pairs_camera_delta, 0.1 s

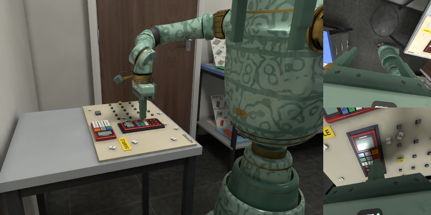R -68 27 921, -2 94 33, -37 -31 87, 0. L 151 -105 380, -2 94 33, -38 -31 87, 110. Base. Camera 372, 2 -95 -33

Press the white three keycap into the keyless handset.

R: position x=-1 y=+10 z=+3 grip=+1 | L: position x=+0 y=+0 z=+0 | base forward=+0 left=+0 turn_left=+0.0
